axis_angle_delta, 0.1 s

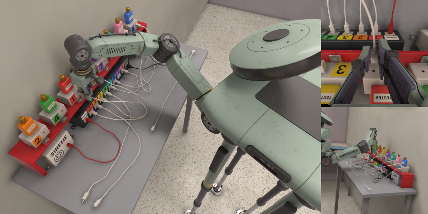R 644 353 170, 13 6 -99, -41 91 0, 13. Base. Camera -11 538 894, 45 -40 -80, -67 -74 0

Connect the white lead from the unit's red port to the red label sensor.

position: 0.8 0.2 0.0; rotation: 0.25 -0.91 -0.34 0.6; gripper: 0.0
base: 0.0 0.0 0.0
